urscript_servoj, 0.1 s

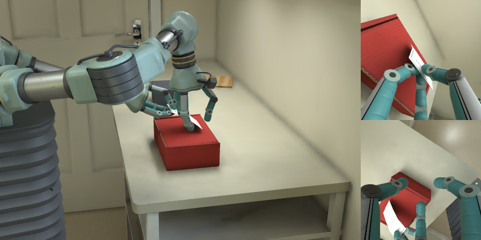R joints 107 47 -93 96 -124 114 20, 547 -287 182, 17 -3 -99, -97 16 -17, 51, tips 0 -33 147, 29 17 147, -29 17 146. L joints 65 2 -74 114 51 -130 -62, 552 -94 143, 89 -15 -44, 43 -7 90, 0, tips 0 9 146, 6 -3 146, -5 -3 146. Torso joints 333. Base. Camera 94 -1368 641, 33 87 -37, 93 -36 0
servoj([1.8608, 0.8250, -1.6233, 1.6677, -2.1621, 1.9813, 0.3537]) # right
rq_move(164) # right
set_thumb([0.000, -0.033, 0.147]) # right
set_index([0.029, 0.017, 0.147]) # right
set_middle([-0.029, 0.017, 0.146]) # right
servoj([1.1296, 0.0390, -1.2888, 1.9911, 0.8914, -2.2773, -1.0790]) # left
rq_move(255) # left
set_thumb([0.000, 0.009, 0.146]) # left
set_index([0.006, -0.003, 0.146]) # left
set_middle([-0.005, -0.003, 0.146]) # left
set_torso([0.333])
set_base([0.000, 0.000, 0.0000])

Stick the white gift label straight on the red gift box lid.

servoj([1.8570, 0.8099, -1.6233, 1.6482, -2.1563, 1.9825, 0.3494]) # right
set_thumb([0.000, -0.034, 0.147]) # right
set_index([0.029, 0.016, 0.147]) # right
servoj([1.1335, 0.0402, -1.2912, 1.9846, 0.8876, -2.2657, -1.0832]) # left
rq_move(254) # left
set_thumb([0.000, 0.002, 0.142]) # left
set_index([-0.004, 0.002, 0.139]) # left
set_middle([0.005, 0.003, 0.140]) # left
set_base([0.000, 0.000, 0.0004])
